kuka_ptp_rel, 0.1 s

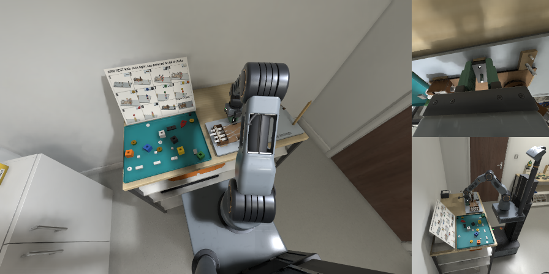R joints 21 38 100 0 43 -20, 504 -170 45, 0 0 -100, -2 -100 0, 23. Torso joints 466. Base. Camera 8 145 682, 54 -17 -82, -30 -95 0

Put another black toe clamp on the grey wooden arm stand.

PTP_REL {A1 -0.01, A2 0.23, A3 0.00, A4 0.00, A5 -0.23, A6 0.01}
GRIP(0.0)
